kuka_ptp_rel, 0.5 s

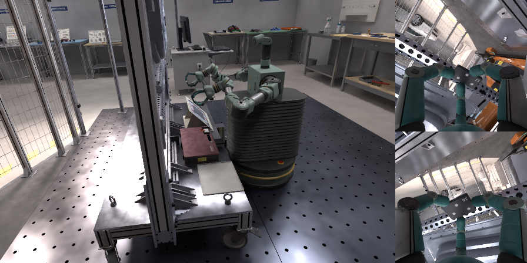R joints 54 53 -34 134 68 -106 51, 566 -282 792, 91 3 -42, 33 58 75, 45, tips 0 -32 132, 26 14 133, -26 14 132. L joints 80 43 -68 137 65 -121 93, 564 174 810, 94 -1 -34, -31 41 -86, 31, tips 0 26 133, 18 -11 131, -21 -12 133. Torso joints 33. Base. Camera 676 1656 1306, -8 -89 -44, -99 11 -4

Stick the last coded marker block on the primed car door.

R: PTP_REL {A1 10.31, A2 2.81, A3 5.01, A4 -5.12, A5 5.45, A6 2.82, A7 -6.02}
R: GRIP(29.4)
L: PTP_REL {A1 13.90, A2 -15.43, A3 1.83, A4 -9.87, A5 10.86, A6 -11.07, A7 6.44}
L: GRIP(27.1)
